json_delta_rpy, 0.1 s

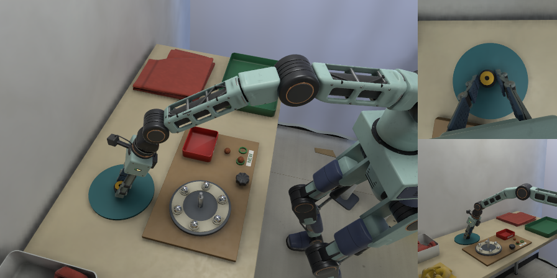R 831 -7 36, 43 0 -90, -1 -100 0, 43. Base. Camera 664 577 900, -10 -65 -75, -99 10 5

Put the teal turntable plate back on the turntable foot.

{"arm": {"position": {"x": 0.0, "y": 0.0, "z": 2.5}, "grip": 0.22}}
